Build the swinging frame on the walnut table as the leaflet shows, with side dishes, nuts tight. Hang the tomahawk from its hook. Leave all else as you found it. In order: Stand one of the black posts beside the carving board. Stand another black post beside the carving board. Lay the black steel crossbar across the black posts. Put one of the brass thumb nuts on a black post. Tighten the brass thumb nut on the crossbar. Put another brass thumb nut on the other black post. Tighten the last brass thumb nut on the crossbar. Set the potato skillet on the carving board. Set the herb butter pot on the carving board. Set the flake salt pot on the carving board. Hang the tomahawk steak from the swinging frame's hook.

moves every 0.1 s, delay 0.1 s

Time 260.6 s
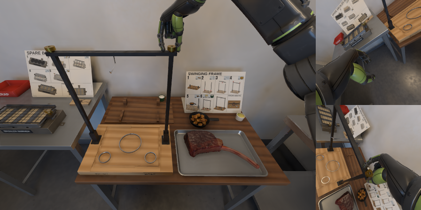C540 R511536363501600500437500578007t498532625i531563626m507544570r490541562l478541556e576528306 L354603270501600499509499400042t515482624i524425625m507424625r490460566l478461560e388555180 E500541

Rt508512498i494490497
Rt509507499i497496499
Ri497497499
Rt509505499i496498499
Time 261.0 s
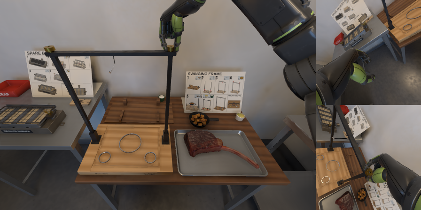C540 R511536363501600500437500578001t502535625i527558625m507544570r490541562l478541556e576528306 L354603270501600499509499400042t515482624i524425625m507424625r490460566l478461560e388555180 E500541

Rt509506498i495498498
Rt510507498i494497498
Rt510508497i494496498
Rt509508497i495495498
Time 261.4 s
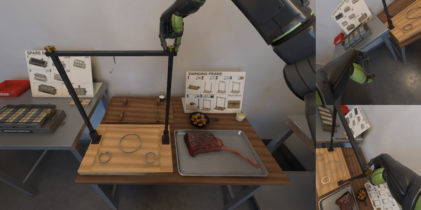C540 R510536363501600500437500578006t509533625i521562625m507544570r490541562l478541556e576528306 L354603270501600499509499400042t515482624i524425625m507424625r490460566l478461560e388555180 E500541

Rt508508497i496494498
hold
Rt499494500i497505500
Rt498489501i499508500
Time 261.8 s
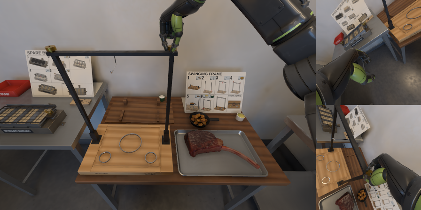C540 R510536363501600500437500577003t518536623i516563625m507544570r490541562l478541556e576529306 L354603270501600499509499400042t515482624i524425625m507424625r490460566l478461560e388555180 E500541

Rt496490501i500507500
Rt492496500i506503500
Rt487502500i512497500
Rt485507500i514493500
